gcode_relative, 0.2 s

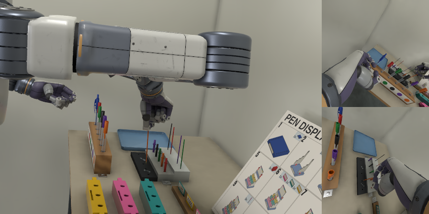R 561 -80 907, 3 -2 -100, 91 41 2, 0, tips 16 38 107, 19 51 108, 7 45 63, -11 42 56, -22 42 51. L 536 260 903, 13 -93 -34, -99 -14 0, 3, tips 18 -34 106, 18 -61 108, 6 -43 74, -10 -40 66, -21 -40 59. Camera -258 -826 1245, 73 64 -23, 68 -73 13

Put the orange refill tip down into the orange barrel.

T1 G91 G1 X18.0 Y20.5 Z1.2
T2 G91 G1 X0.0 Y0.0 Z0.0 A0.0 B0.0 C0.0 S3.0
